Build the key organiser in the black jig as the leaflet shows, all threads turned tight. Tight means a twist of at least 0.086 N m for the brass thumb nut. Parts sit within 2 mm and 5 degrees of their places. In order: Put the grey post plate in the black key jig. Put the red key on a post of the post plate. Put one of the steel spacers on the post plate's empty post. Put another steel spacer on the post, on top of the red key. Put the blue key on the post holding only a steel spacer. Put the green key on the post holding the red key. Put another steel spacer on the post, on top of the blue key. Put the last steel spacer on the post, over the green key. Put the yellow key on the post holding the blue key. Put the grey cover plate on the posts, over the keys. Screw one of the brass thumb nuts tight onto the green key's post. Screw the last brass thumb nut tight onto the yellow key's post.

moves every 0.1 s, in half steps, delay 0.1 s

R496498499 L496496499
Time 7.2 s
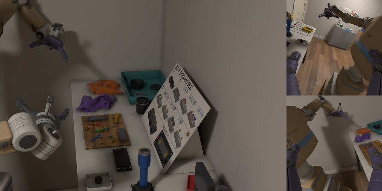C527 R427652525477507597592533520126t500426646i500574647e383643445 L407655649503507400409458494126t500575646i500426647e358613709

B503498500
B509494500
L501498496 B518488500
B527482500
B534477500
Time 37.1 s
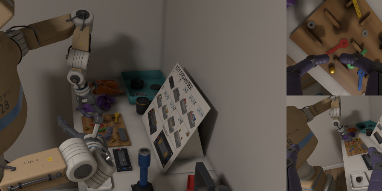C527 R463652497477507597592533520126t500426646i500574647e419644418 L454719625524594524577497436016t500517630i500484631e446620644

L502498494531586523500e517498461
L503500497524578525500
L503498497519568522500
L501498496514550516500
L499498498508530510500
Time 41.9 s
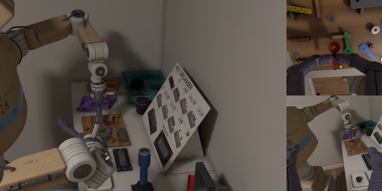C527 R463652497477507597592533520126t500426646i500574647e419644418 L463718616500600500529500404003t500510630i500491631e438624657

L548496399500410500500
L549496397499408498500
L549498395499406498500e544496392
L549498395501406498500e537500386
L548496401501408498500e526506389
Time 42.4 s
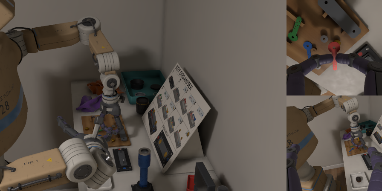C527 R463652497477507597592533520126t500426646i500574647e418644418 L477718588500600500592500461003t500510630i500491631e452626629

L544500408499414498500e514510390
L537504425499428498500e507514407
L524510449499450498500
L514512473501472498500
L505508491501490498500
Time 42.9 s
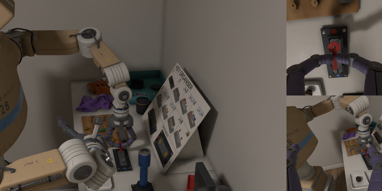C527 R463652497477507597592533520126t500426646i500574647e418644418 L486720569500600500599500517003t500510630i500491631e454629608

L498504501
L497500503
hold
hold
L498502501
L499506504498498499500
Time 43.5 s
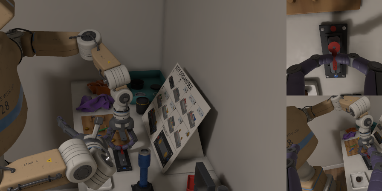C527 R463652497477507597592533520126t500426646i500574647e418644418 L486721569500600500598500518003t500510630i500491631e454630607

L499508504
L498508501
L496510501
L495512503
L497512503
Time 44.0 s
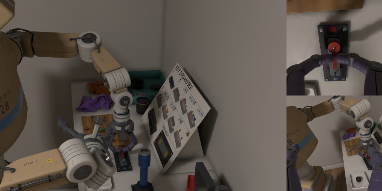C527 R463652497477507597592533520126t500426646i500574647e418644418 L486725569500600500598500518003t500510630i500491631e454632607

L497512503
L498508501
L498504501
hold
hold
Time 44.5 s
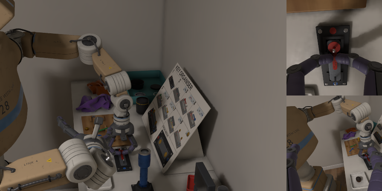C527 R463652497477507597592533520126t500426646i500574647e418644418 L486727569500600500598500518003t500510630i500491631e454634607

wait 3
L497498503
hold
hold
Lt500498499i500503498
Lt500499500i500501500
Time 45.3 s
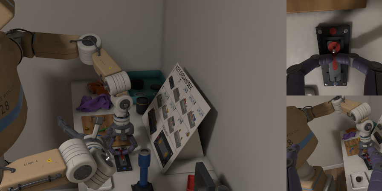C527 R463652497477507597592533520126t500426646i500574647e418644418 L486727569500600500598500518003t500510630i500491631e454634607

L497496503t500501500i500499500
Lt500504500i500496500
Lt500506500i500494500
Li500494500
hold
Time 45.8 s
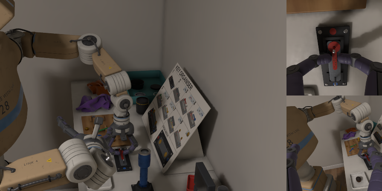C527 R463652497477507597592533520126t500426646i500574647e418644418 L486727569500600500598500518013t500516631i500486631e454634607

Lt500501499
hold
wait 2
L497488503
L495476503
L488460505501504496500
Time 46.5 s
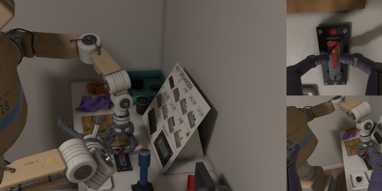C527 R463652497477507597592533520126t500426646i500574647e418644418 L486725569500600500598500518016t500517630i500484631e454633608

L478452511505508489500
L457460521512516478500e496452528
L433476533517526469500e494452521
L407488545522536465500e494456509
L391496551525542468500e492460469
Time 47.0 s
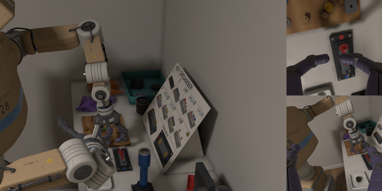C527 R463652497477507597592533520126t500426646i500574647e418644418 L473717576525596509597475497016t500517630i500484631e453620614

L395502550524540482500e490464445
L408506547519536493500e490480445
L435512534513524499500
L461512522508514502500
L480506511
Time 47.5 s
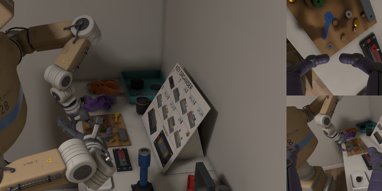C527 R463652497477507597592533520126t500426646i500574647e419644418 L453719586537592514589469467016t500517630i500484631e451617603

hold
L496500501502500501500
hold
hold
L503502505495500511500
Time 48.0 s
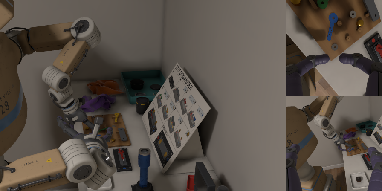C527 R463652497477507597592533520126t500426646i500574647e419644418 L452719587537592515589470466016t500517630i500484631e451617602

L508508508491500525500
L511514511486500536500
L514518510483500541500
L515520506484500537500
L511520505486500529500
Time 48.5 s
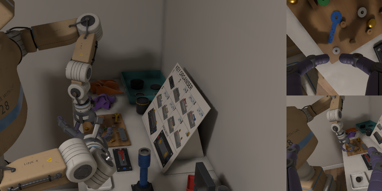C527 R463652497477507597592533520126t500426646i500574647e419644418 L455724588507600503595494469016t500517630i500484631e451621628

L503518503491500516500
L499514502
L498510501
L498506501
hold
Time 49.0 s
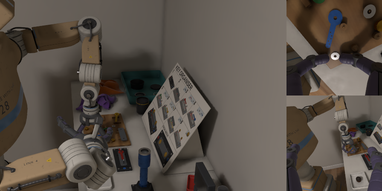C527 R463652497477507597592533520126t500426646i500574647e418644418 L456728588500600500595500469016t500517630i500484631e451625631

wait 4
L500498500
hold
hold
hold
Lt500495500i500506499
hold
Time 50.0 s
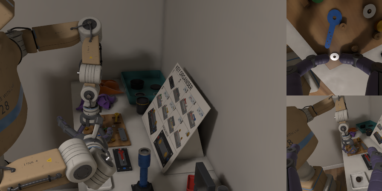C527 R463652497477507597592533520126t500426646i500574647e419644418 L456728588500600500595500469014t500516630i500485631e451625631

Lt500495500
Lt500500499i500501499
Lt500498498i500505497
hold
Li500504498
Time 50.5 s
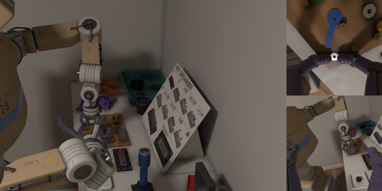C527 R463652497477507597592533520126t500426646i500574647e419644418 L456728588500600500595500469009t500513630i500488630e451625631

hold
L498498501
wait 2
L498490501
L500478500
L509462490500496500500
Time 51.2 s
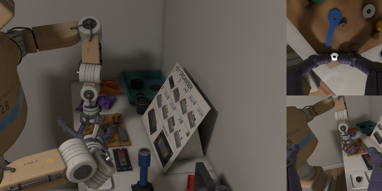C527 R463652497477507597592533520126t500426646i500574647e418644418 L456727588500600500595500469009t500513630i500488630e451623631

L523452477500490500500
L543458458500480500500e504474455
L560470440500472500500
L574484427500466500500
L583494417501464498500
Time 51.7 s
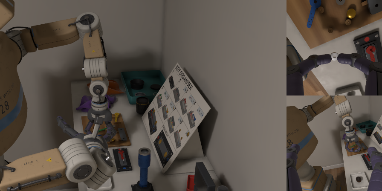C527 R463652497477507597592533520126t500426646i500574647e419644418 L470718575499600500599501489009t500513630i500488630e452619618

L580498420501464498500
L573500429501466498500
L557506443499474498500
L537510463499482498500
L519512482
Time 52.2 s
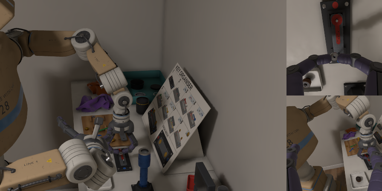C527 R463652496477507597592533520126t500426646i500574647e418644418 L488719557499600500599501517009t500513630i500488630e451627592

L506510493
L500506500499498498500
hold
L497498503501500498500
hold
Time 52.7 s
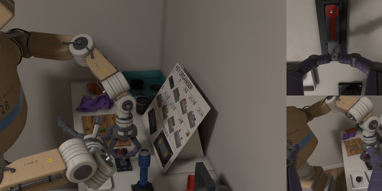C527 R463652497477507597592533520126t500426646i500574647e418644418 L489721556500600500598500518009t500513630i500488630e450629590

hold
L495500505
L495506505
L495508503
L497508503
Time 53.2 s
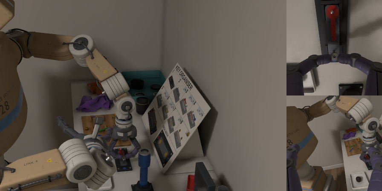C527 R463652497477507597592533520126t500426646i500574647e418644418 L489723556500600500598500518009t500513630i500488630e451630590

L497510503
L495512503
L495512503
L497512503
L497508503
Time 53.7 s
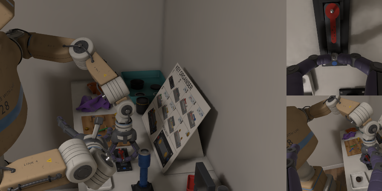C527 R463652497477507597592533520126t500426646i500574647e418644418 L489726556500600500598500518009t500513630i500488630e450633590

L495504503
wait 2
L497498503
hold
Lt500498499i500503499
Lt500499500i500501500
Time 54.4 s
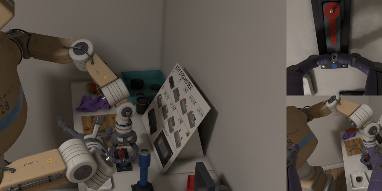C527 R463652497477507597592533520126t500426646i500574647e418644418 L489727556500600500598500518009t500513630i500488631e450634589

Lt500501500i500499500
Lt500503500i500497500
hold
hold
L497494503
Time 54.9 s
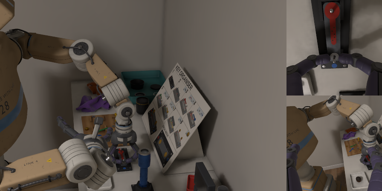C527 R463652497477507597592533520126t500426646i500574647e418644418 L489727556500600500598500518015t500516630i500485631e450634589

L497488503i500499500
L495478505
L491464510501498496500
L488454522503494488500
L476460541504486476500
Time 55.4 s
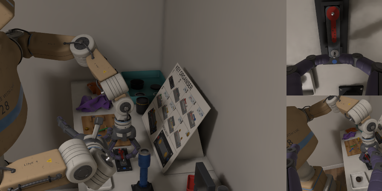C527 R463652497477507597592533520126t500426646i500574647e418644418 L488721558505600501598495520016t500516630i500484631e452628595

L466472563506478464500e510462584
L456484585503472457500e504470582
L445494601499466458500
L444498607494464467500
L443500609491464479500
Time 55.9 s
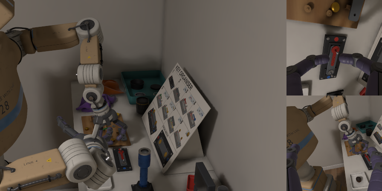C527 R463652497477507597592533520126t500426646i500574647e418644418 L478717581538592508581463545016t500516630i500484631e453621618

L450500598491468489500
L459500582491474495500
L472500559494482498500
L482502535496490501500
L489502516498494501500
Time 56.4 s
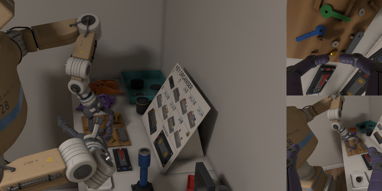C527 R463652497477507597592533520126t500426646i500574647e419644418 L469717600541591509567463564016t500516630i500484631e450622634

hold
L498498501
hold
L499498502499500502500
L503504503499500512500
